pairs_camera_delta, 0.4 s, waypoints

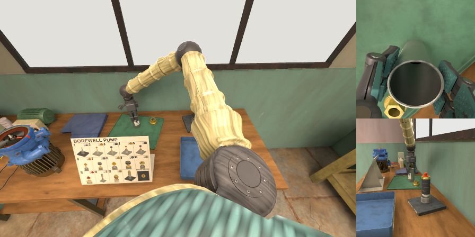R -331 -15 1057, 0 71 71, -27 -68 68, 57. Base. Head -55 45. Camera 848, 0 -70 -71

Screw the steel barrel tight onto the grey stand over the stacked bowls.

position x=+8 y=-39 z=-39 rotation rx=+0.3 ry=+0.4 rz=-0.4 grip=-8 | base forward=+0 left=+0 turn_left=+0.0 | head pan=+0.9 tilt=-0.2
